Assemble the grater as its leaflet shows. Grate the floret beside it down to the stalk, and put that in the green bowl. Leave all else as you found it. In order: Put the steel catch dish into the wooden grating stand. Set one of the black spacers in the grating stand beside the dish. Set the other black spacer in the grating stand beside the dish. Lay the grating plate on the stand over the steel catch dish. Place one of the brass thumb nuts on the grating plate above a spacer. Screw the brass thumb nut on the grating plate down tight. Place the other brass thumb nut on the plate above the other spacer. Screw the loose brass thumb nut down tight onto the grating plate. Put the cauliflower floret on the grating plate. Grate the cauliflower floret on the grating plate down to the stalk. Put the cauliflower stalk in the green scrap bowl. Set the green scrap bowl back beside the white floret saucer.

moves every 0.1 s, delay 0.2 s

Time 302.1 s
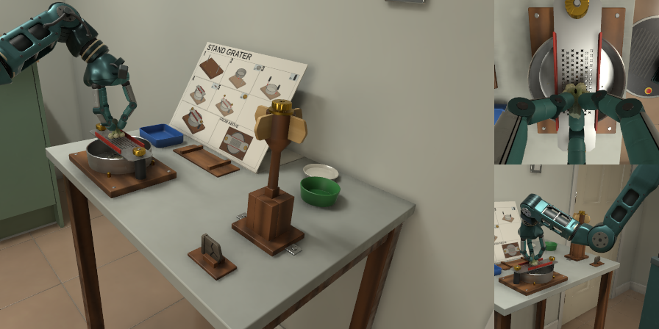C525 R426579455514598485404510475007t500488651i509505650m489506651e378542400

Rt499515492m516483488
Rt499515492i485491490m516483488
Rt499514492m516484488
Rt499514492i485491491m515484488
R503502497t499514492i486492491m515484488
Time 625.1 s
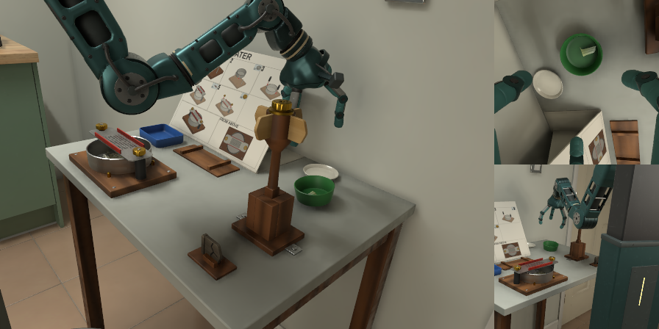C525 R538564430519597514402519502113t500436652i556532653m444532653e455541400

hold
hold
hold
hold
hold
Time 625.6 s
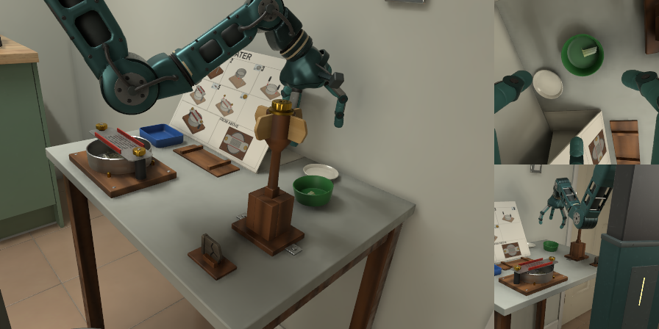C525 R538564430519597514402519502113t500436652i556532653m444532653e455541400

hold
hold
hold
hold
hold
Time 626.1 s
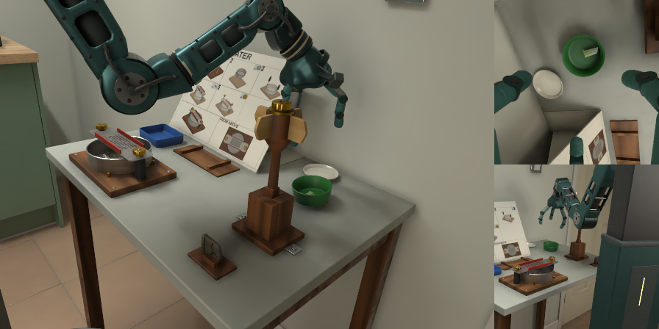C525 R538564430519597514402519502113t500436652i556532653m444532653e455541400

hold
hold
hold
hold
hold
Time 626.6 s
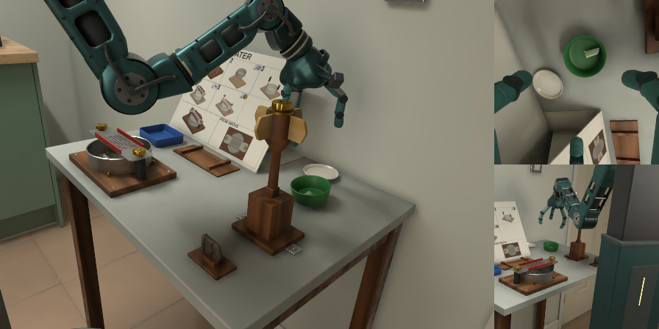C525 R538564430519597514402519502113t500436652i556532653m444532653e455541400

hold
hold
hold
hold
hold
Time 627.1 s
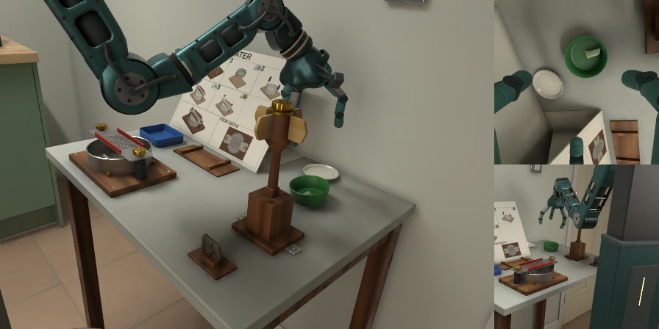C525 R538564430519597514402519502113t500436652i556532653m444532653e455541400

hold
hold
hold
hold
hold
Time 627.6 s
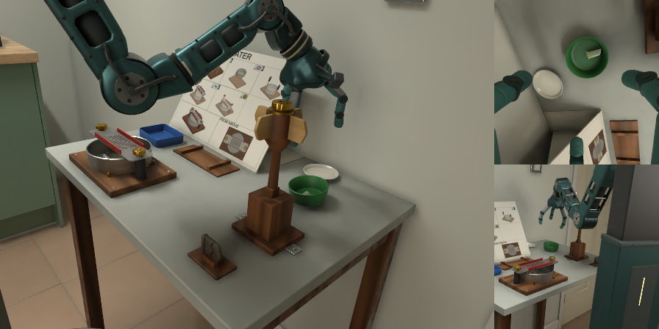C525 R538564430519597514402519502113t500436652i556532653m444532653e455541400

done
